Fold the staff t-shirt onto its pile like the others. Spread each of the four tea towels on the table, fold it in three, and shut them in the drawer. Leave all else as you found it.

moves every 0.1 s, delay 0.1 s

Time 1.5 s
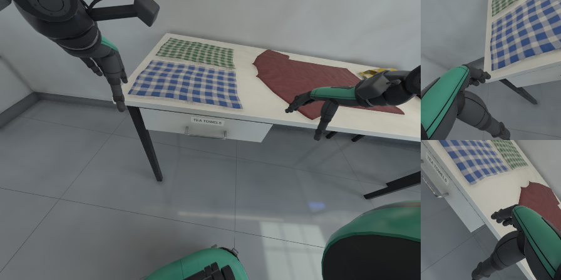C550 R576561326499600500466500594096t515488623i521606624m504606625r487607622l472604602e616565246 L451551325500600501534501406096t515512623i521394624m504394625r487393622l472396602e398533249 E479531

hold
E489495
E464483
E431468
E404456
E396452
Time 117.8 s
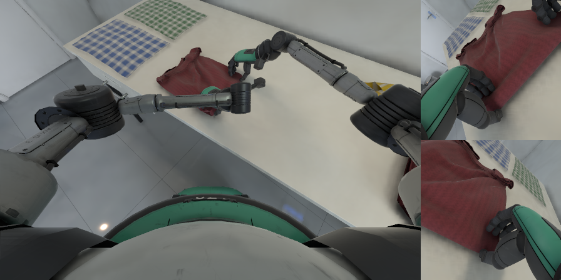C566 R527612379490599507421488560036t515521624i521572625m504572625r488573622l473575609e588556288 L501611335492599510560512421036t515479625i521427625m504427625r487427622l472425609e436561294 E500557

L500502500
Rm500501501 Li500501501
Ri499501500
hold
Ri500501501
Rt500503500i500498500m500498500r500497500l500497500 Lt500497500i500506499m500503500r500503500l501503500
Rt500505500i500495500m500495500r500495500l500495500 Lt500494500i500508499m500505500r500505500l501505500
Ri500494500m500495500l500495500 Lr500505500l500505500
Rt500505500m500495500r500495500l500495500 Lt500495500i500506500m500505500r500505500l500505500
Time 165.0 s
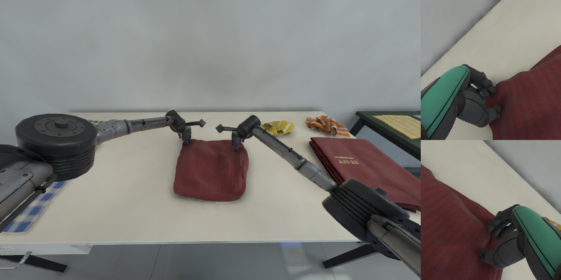C540 R528618378500600500501500600030t515524625i521569625m504570625r487569621l473573609e576573282 L468619391500600500500500400016t516466622i521435624m504434624r488436622l472434610e432542295 E500531

Rt500505500i500495500m500495500r500496500l500495500 Li499512497m500508498r500502500l500503500
Rt500504500i500495500m500495500r500496500l500495500 Lt502485493i500511497m500506499r500503500l500504500
Rt500505500i500495500m500495500r500496500l500495500 Li500512496m500505499r500504500
Rt500504500i500495500m500495500r500496500l500495500 Lt502484493i500514496m500506499r500504500l500504500
Rt500505500i500495500m500495500r500496500l500494500 Lt502483492i499515495m501506498r500504500
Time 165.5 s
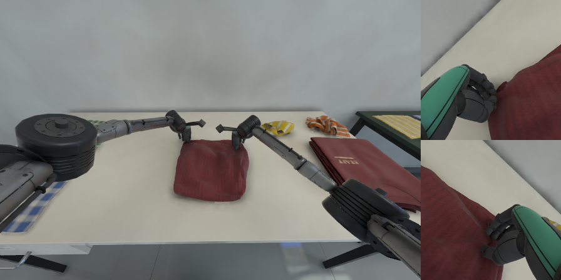C540 R528618378500600500501500600017t515530625i521563625m504563625r487564621l472566609e576573282 L468619391500600500500500400000t517453618i521440624m504441623r488439622l472437610e432542295 E500531

Rt500505500i500495500m500495500r500496500l500494500 Lm501507498l500503500
Rt500505500i500495500m500494500r500496500l500494500 Lt501482491i499517494r500503500l500503500
Rt500505500i500495500m500494500r500496500l500494500 Lm500506499
Rt500505500i500494500m500494500r500496500l500494500 Lt502481490r500502500l500502500
Rt500505500i500494500m500494500r500496500l500494500 Lt502480490i498518493m500505498r500502500l500502500
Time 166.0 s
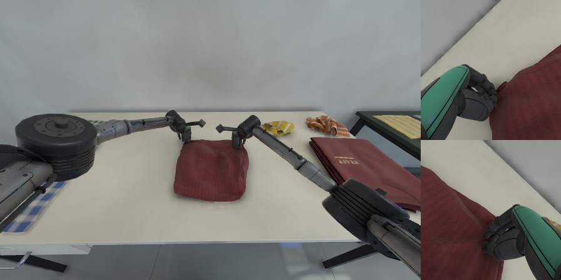C540 R528618378500600500501500600002t515537625i521555626m504554626r487557621l472557610e576573282 L468619391500600500500500400000t518453620i522440625m504445623r488444622l472442610e432541295 E500531

Rt500507500i500493499m500494500r500495500l500494500 Li498519493m500505498
Rt500508499r500495500 Lr500502500l500502499
Rt500508499r500495500 Lt502479489i500521492m500506498
Rt501515495i499490497m501496498r500495500 Lr500502500l500502500
Rt503529488i498482493m501492496
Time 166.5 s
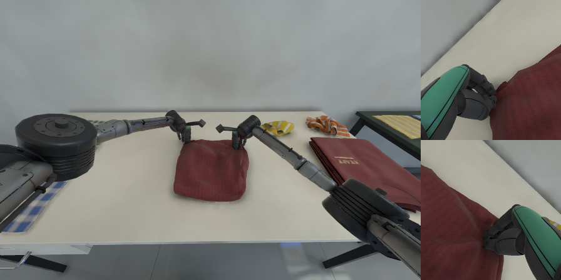C540 R528618378500600500501500600000t515540626i522552626m503548626r487550622l472549610e576573282 L468619391500600500500500400000t517453620i520439626m504447623r488447622l472445609e432541295 E500531

Rt505539480i497476489m502489494 Lt502478488
Li498522492m501505498
L500500500
Li498522491r500501500l500501500
Lt502477487i499522491
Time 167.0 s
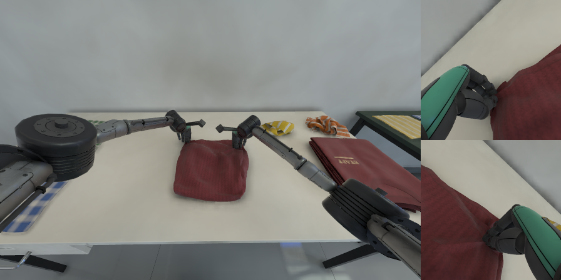C540 R528618378500600500501500600000t512547624i521548625m502547626r487547621l472549610e576573282 L468619391500600500500500400000t517453621i521440626m504449623r488448622l472446609e432541295 E500531

Li499523491m501505498
hold
Lt502476487r500501500
R500497499 L500497500m500505497
R500493499 L500493500l500501500
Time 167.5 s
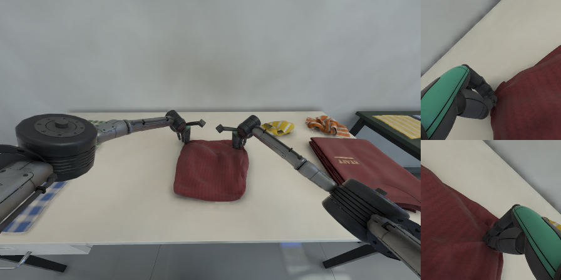C540 R528617378500600500501500600000t512547624i521548625m502547626r487547621l472549610e576573282 L468619391500600500500500400000t517452621i516439626m505450623r488450622l472447609e432541295 E500531

R500486499 L500485499
R500480498 L500479497
R501475497e506490503 L499474496
R500474496e507490503 L499473494
R500475494 L499472491
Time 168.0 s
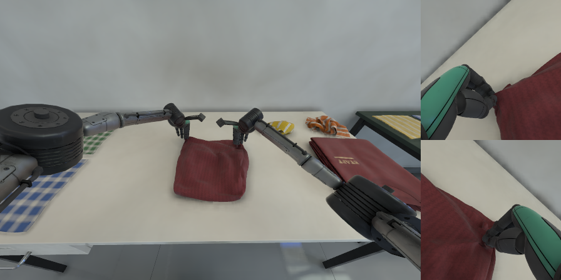C540 R528608377500600501501499600000t512547624i521548625m502547626r487547621l472549610e578570283 L468609389500600501500501400000t517451621i516439626m504453621r488450622l472448609e427535294 E500531

R501477492t503497500i500501500m502504499r500504500l500502500 L499474488
R501477491t503496500i500502500l501504500 L498476487
R500481491 L498479487
R501487492t503512496i499492497m501497499 L498485489
R501492495t503519492i498488495m500495498 L499490493e495491498
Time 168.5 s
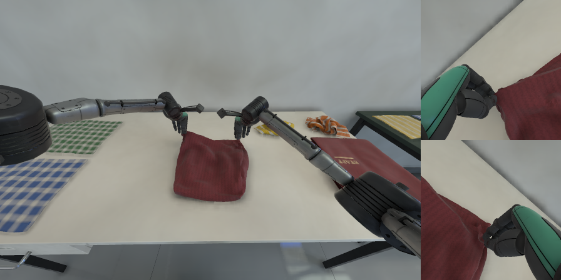C540 R529597373500600501501499600000t514544624i522552626m504550625r487551621l473553610e582568283 L467597383500600501500501400000t517451621i516439626m504453621r488450622l472448609e419527291 E500531

R500496498t502509496i499493497m500498499 L500495497e499493499
Rt501499500i500498500m500501500
Rt501499500
Rt501501499i500497499
Rt500500499i500498499
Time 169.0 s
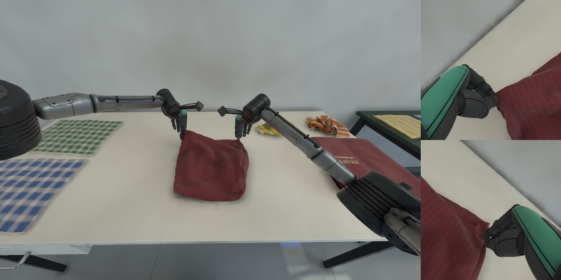C540 R529596372500600500501500600000t514544624i522551626m504551625r487551621l473553610e582567282 L467596382500600500500500400000t517451621i516439626m504453621r488450622l472448609e419525291 E500531

hold
Rt501502499
Rt501504499i500501500m500499500
hold
hold
Rt501503499
Rt501502499
Ri501502500
Rt501503499m500499499
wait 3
Rm500499500
Rt501503499i501503501
R500503500t501496500i501508502m500505501r500506501l499505500
R500507501t500484501i501518503m500513501r500511500l498515501
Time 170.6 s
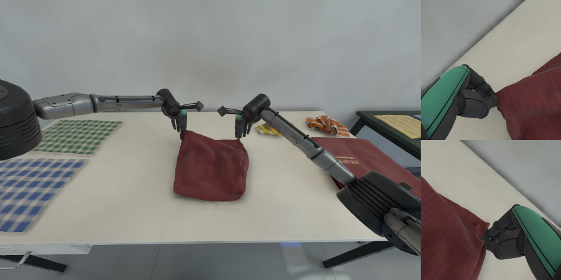C540 R529597372500600500501500600000t513542623i523551626m504551625r487552622l473554610e582567282 L467596382500600500500500400000t517451621i516439626m504453621r488450622l472448609e419525291 E500531

R500510502t500476500i501524501m499522500r500522501l499519500
R500510502t500480500i501522500m500518500r500517500l501516499
R499509502i499513498m500512500r500512500l501510499
R499509502t501497500i498505498m501505499r500505499
R500509502l500503500
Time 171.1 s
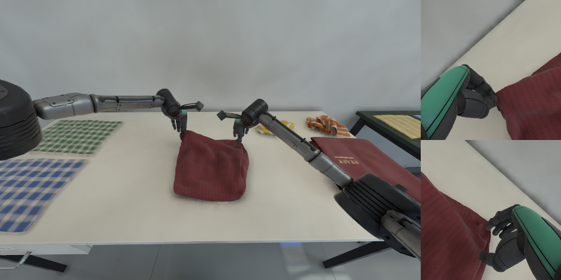C540 R529601373500600500500500600041t514518624i523575627m503574626r487573622l472575609e581569282 L467596382500600500500500400000t517451621i516439626m504453621r488450622l472448609e419525291 E500531

R500509502
R500509502
R500509501
R500509501t501501501i500499500
R499509502
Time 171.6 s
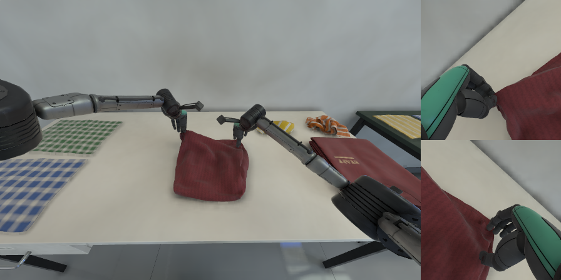C540 R529607374500600500501500600042t514518624i521575626m504575625r487575621l472577609e580570282 L467596382500600500500500400000t517451621i516439626m504453621r488450622l472448609e419525291 E500531

R499509502
R499509502
hold
hold
hold
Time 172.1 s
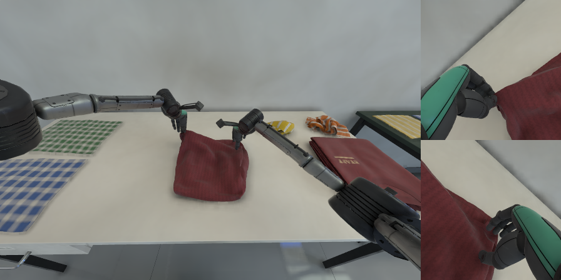C540 R528610375500600500501500600040t515519625i521574626m504575625r487575621l472577609e579571282 L467596382500600500500500400000t517451621i516439626m504453621r488450622l472448609e419525291 E500531

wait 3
R501502500
R501504500
R501507500
R500509501
R500512501
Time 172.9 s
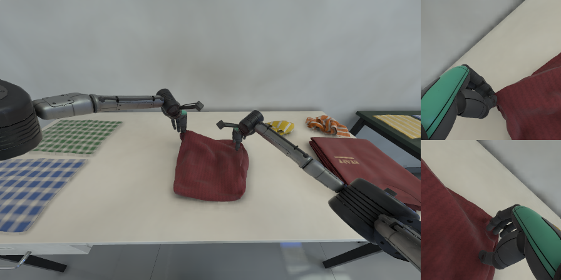C540 R529612375500600500501500600040t515519625i521574626m504575625r487575621l472577609e579572281 L467596382500600500500500400000t517451621i516439626m504453621r488450622l472448609e419525291 E500531

R500513501
R501513500
R501511501
R501508501
R500505501
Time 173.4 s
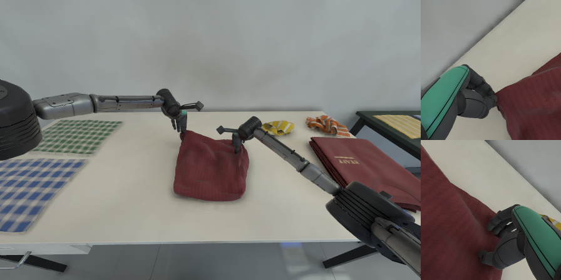C540 R529619376500600500501500600040t515519625i521574626m504575625r487575621l472577609e577574280 L467596382500600500500500400000t517451621i516439626m504453621r488450622l472448609e419525291 E500531

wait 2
Rt500500499
hold
R500501500
R500502500
R500504499
Rt500501500
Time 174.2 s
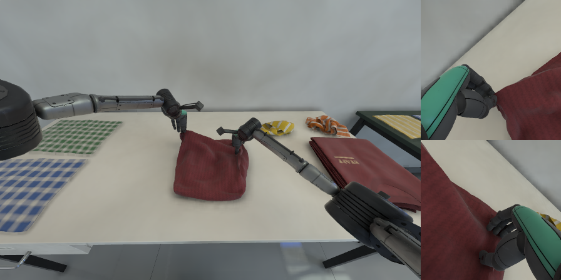C540 R529619376500600500501500600041t515519624i521574626m504575625r487575621l472577609e577574280 L467596382500600500500500400000t517451621i516439626m504453621r488450622l472448609e419525291 E500531

hold
L500500500
hold
Rt500501501i500497500m500499501r500498500l500498500
Rt500504501i500494500m500496501r500495500l500495500
hold
Rt500505500i500494500m500494500r500495500l500495500
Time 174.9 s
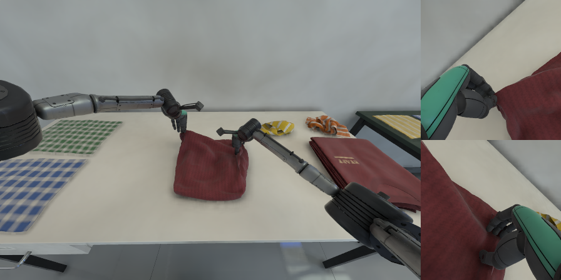C540 R529620376500600500501500600036t515520625i521570626m504573626r487572621l472574609e577574280 L467596383500600500500500400000t517451621i516439626m504453621r488450622l472448609e419525291 E500531

Rt500506500i500494500m500494500r500495500l500495500
Rt500506500i500494500m500494500r500495500l500495500
Rt500506500i500493500m500494500r500495500l500495500
Rt500506500i500493500m500494500r500495500l500494500
Rt500507499i500493499m500494499r500495500l500494500
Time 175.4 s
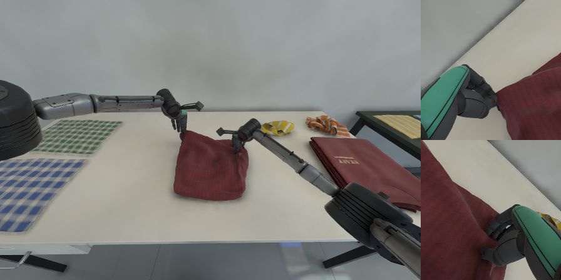C540 R529620376500600500501500600019t515527625i521560626m504563626r487564622l472565609e577574280 L467596383500600500500500400000t517451621i516439626m504453621r488450622l472448609e419525291 E500531

Rt500507499i500493499m500494499r500495500l501494500
Rt500507499i500494499m500494499r500495500l501494500
Ri500495500m500495500r500495500l500494500
Rt500506500i499495500m500495500r500495500l500494500
Rt500504500i499494500m500495500r500495500l500494500
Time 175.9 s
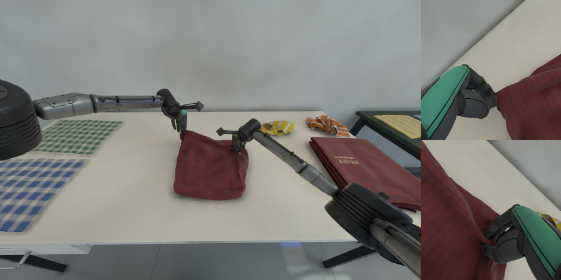C540 R529620376500600500501500600008t515532625i521554626m504556626r487556622l472555609e577574280 L467596383500600500500500400000t517451621i516439626m504453621r488450622l472448609e419525291 E500531

Rt500502499i500493498m500494499r500495500l500494500
Ri500494498m500493499r500494500l500495500
Rm500493499r500494500
Rt500505499m500496499
Rt501517495i499493497m501497497
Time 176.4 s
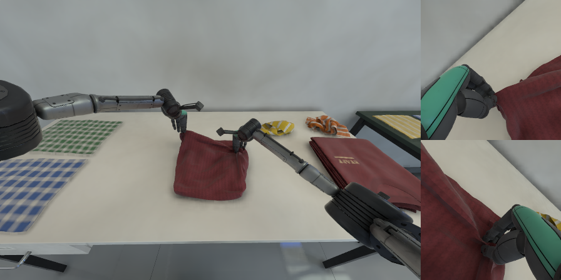C540 R529620376500600501501499600004t515530625i521547624m504551626r487548622l472549610e577574280 L467596382500600500500500400000t517451621i516439626m504453621r488450622l472448609e419525291 E500531

Rt503530489i498487494m501494495
Rt505539482i497482490m501491494
Ri497482491
R500501500
hold
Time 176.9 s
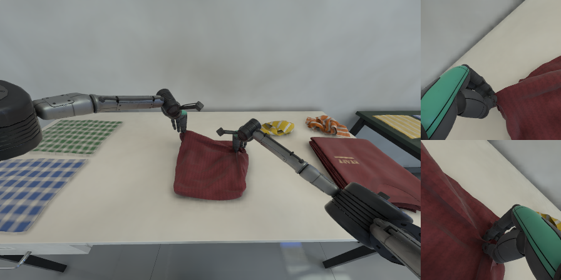C540 R529620376500600500501500600000t515534624i522547625m504551625r487547622l472549610e577574280 L467596383500600500500500400000t517451621i516439626m504453621r488450622l472448609e419525291 E500531

Rt504536483m500490495
hold
R500498500e502496501
R500494500t504536483m503491496
R501487500
R500482499
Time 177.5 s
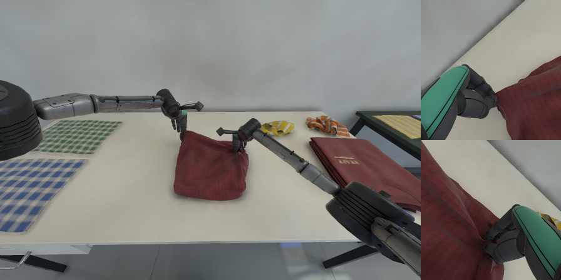C540 R529619376500600500501500600000t515535624i522548625m503549625r487547622l472549610e578573281 L467596383500600500500500400000t517451621i516439626m504453621r488450622l472448609e419525291 E500531

R500476498
R500474497
R501472496
R501473495
R501475494
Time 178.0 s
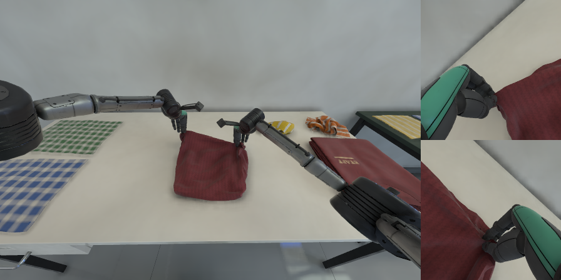C540 R529607375500600501501499600000t515535624i522548625m505550625r487547622l472549610e580570282 L467596383500600500500500400000t517451621i516439626m504453621r488450622l472448609e419525291 E500531

R501478493
R501483494
R500489496
R500494499
hold
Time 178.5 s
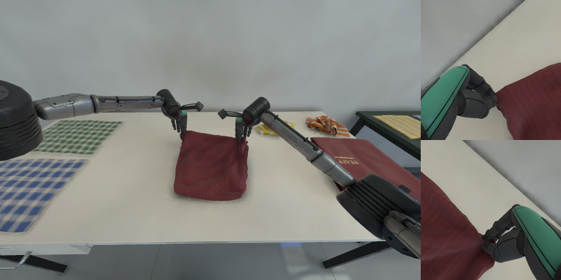C540 R529598372500600501501499600000t515535624i522548625m505550625r487547622l472549610e582568282 L467596383500600500500500400000t517451621i516439626m504453621r488450622l472448609e419525291 E500531

hold
hold
R500499496 L500499496
R499499492 L500499491
R500498484 L499498484
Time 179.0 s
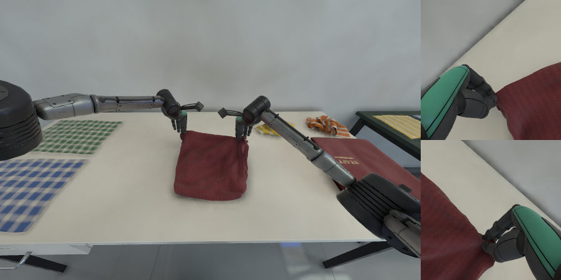C540 R529598371500600500501500600000t515536624i522548625m505550625r487547622l472549610e583569281 L467596382500600500500500400000t517451621i516439626m504453621r488450622l472448609e417524290 E500531

R500497478 L500496477
R500496472e516502490 L500496471
R500496469 L500495467
R500496467 L499496465
R500497466 L499495465e482488487
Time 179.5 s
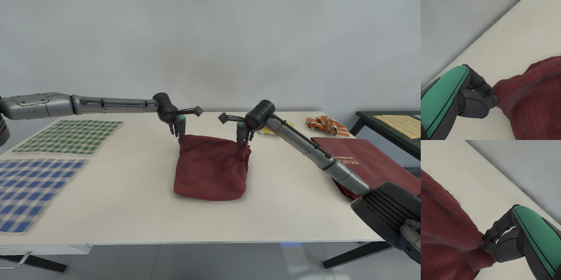C540 R529596359500600501501499600000t515536624i522548625m505550625r487547622l472549610e590570276 L467594369500600501500501400000t517451621i516439626m504453621r488450622l472448609e408520285 E500531

R500496467 L500496465
R500496467 L500495465
R500496467 L500496465
R500496468 L500496466
R500496471 L500496469
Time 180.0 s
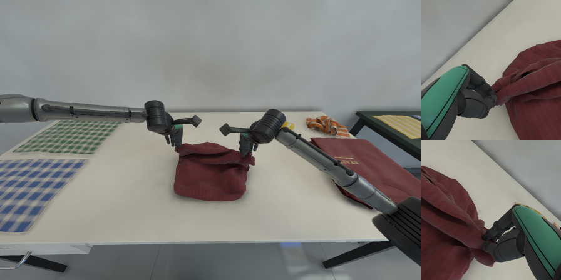C540 R530594342500600501501499600000t515536624i522548625m505550625r487547622l472549610e597572269 L467593351500600501500501400000t517451621i516439626m504453621r488450622l472448609e399517278 E500531

R500497474 L500497473e492495491
R500498481 L500497481
R500499489 L500499488
R500499495 L500499495
L500500498499500501500
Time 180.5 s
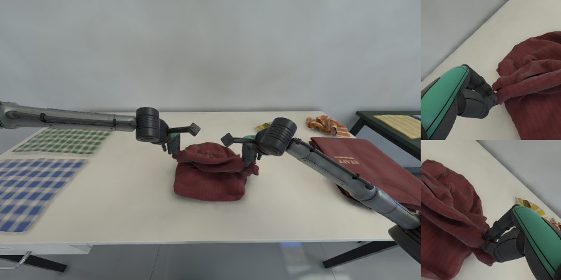C540 R530593332500600501501499600000t515536624i522548625m505550625r487547622l472549610e600572266 L467591340500600501500501400000t517451621i516439626m504453621r488450622l472448609e396515275 E500531

hold
hold
R500499500 L500499500
R499495500e498497500 L500495500e495507498
R499488500e495494498 L500488500e492512497
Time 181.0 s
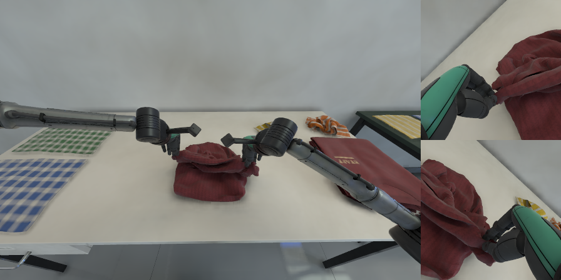C540 R530593332500600501501499600000t515536624i522548625m505550625r487547622l472549610e600572266 L467591340499600500500500400000t517451621i516439626m504453621r488450622l472448609e396516275 E500531

R499480500e493489495 L499481499501500500500e492510495
R500475499e492485493 L499476499e494504494
R501471499e492482494 L500472499e496500493
R501473499e493481495 L500473500e498496494
R500477500e494482495 L500477500e499493495
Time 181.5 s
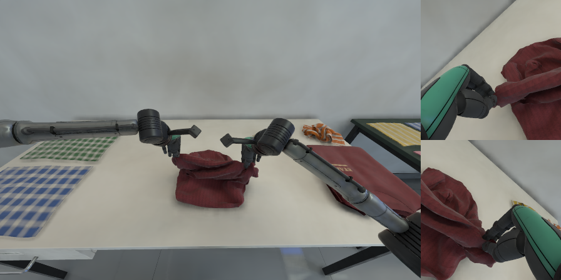C538 R530592336500600501501499600000t515536624i522548625m505550625r487547622l472549610e597576268 L467591344500600501500501400000t517451621i516439626m504453621r488450622l472448609e393528277 E500531

R499479500e495482495 L500479500e500492495
R500479500e495481495 L500479500e501491496
R500478500e496481495 L501479500e501491496
R500479500e495481495 L501479500e501490496
R500478500e495481495 L500478499e501491496
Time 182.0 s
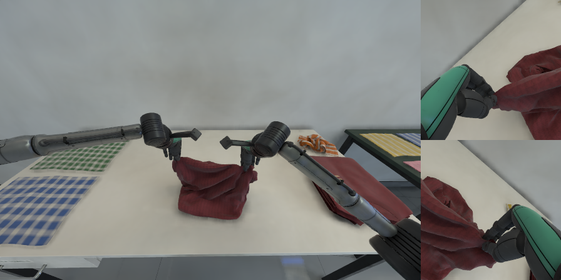C535 R529593341500600500501500600000t515536624i522548625m505550625r487547622l472549610e593579270 L467592349500600501500501400000t517451621i516439626m504453621r488450622l472448609e394537279 E500531

R500478500e495481495 L500478500e501491495
R500479500e495481495 L500479500e502491496
R500479500e495482495 L500480500e502492496
R500480500e494483495 L500480500e502495496
R500483500e494485494 L500484500e503498496
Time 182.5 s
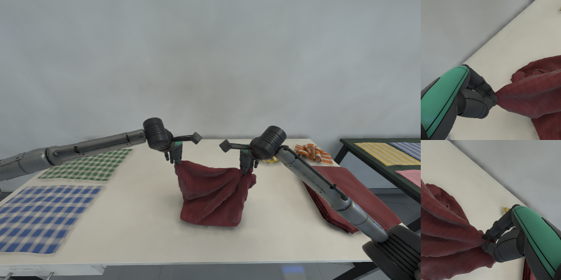C533 R529595344500600500501500600000t515536624i522548625m505550625r487547622l472549610e590582271 L467594352500600501500501400000t517451621i516439626m504453621r488450622l472448609e395545281 E500531

R500489500e494490494 L500490500e504504496
Re495497495 Le503509497
L500501499
R500500500
hold
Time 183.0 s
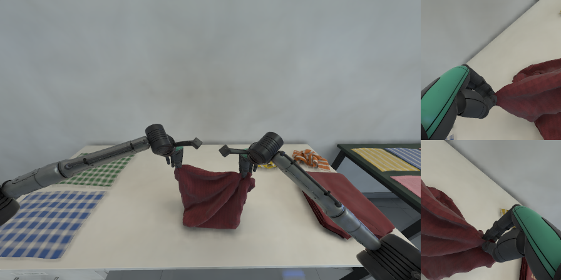C532 R529599346500600500501500600000t515536624i522548625m505550625r487547622l472549610e589586271 L467597354500600501500501400000t517451621i516439626m504453621r488450622l472448609e396554281 E500531

hold
E500503
L500499500499500500500 E500521
L500499500 E500549
E500573
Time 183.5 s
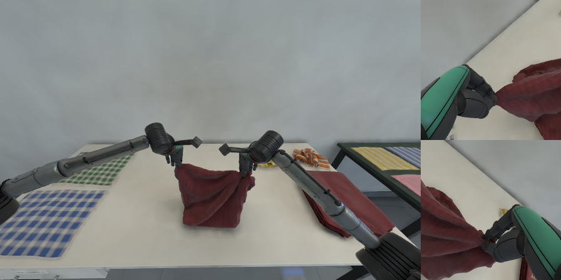C534 R529597346500600500501500600000t515536624i522548625m505550625r487547622l472549610e589585271 L467596354500600500500500400000t517451621i516439626m504453621r488450622l472448609e396553281 E500533

E500578
E500559
hold
hold
hold
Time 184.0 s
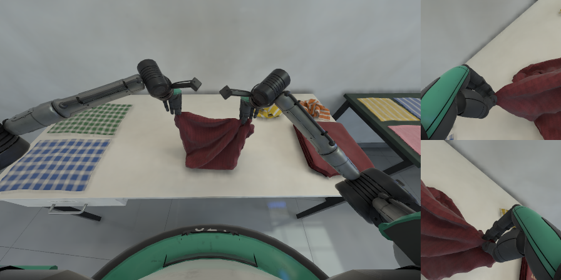C552 R529590350500600500501500600000t515536624i522548625m505550625r487547622l472549610e589578275 L467589358500600500500500400000t517451621i516439626m504453621r488450622l472448609e396546285 E500551

hold
hold
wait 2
B495500500
B484500500
B469500500
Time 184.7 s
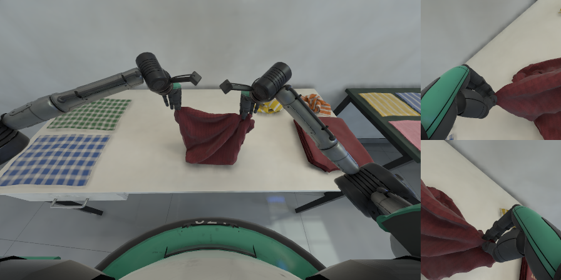C553 R529591349500600500501500600000t515536624i522548625m505550625r487547622l472549610e589578273 L467589357500600499500499400000t517451621i516439626m504453621r488450622l472448609e396546283 E500552

B456501500
B446501500
B438501500
B434500501
B434501501
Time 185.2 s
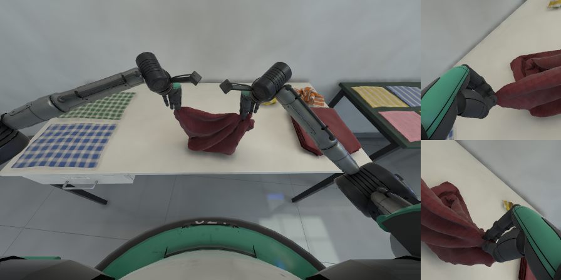C553 R529590350500600500501500600000t515536624i522548625m505550625r487547622l472549610e589578279 L467589358500600500500500400000t517451621i516439626m504453621r488450622l472448609e396546289 E500552

B438501500
B444501500
B453500500
B464500500
B478500500
